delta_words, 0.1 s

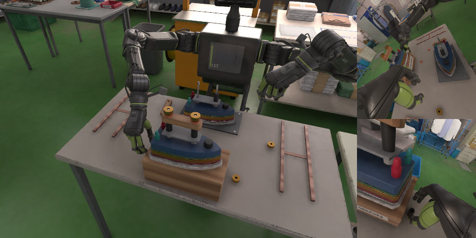R -111 598 571, 28 95 -11, -38 0 -92, 39, tips 14 20 124, 24 74 126, 6 74 125, -9 40 66, -21 39 59. L 315 445 650, -1 100 5, 100 0 7, 29, tips 15 -25 124, 23 -68 125, 6 -69 126, -10 -40 66, -21 -39 59. Base. Camera 667, 0 64 77, 100 0 0

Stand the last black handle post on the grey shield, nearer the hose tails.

R left 1 away 1 tipnear 1 tipright 2 close 1t500500500i500500500m500500500l500500500 L right 0 close 1t500500500i500500500m500500500r500500500l500499499 B500500500
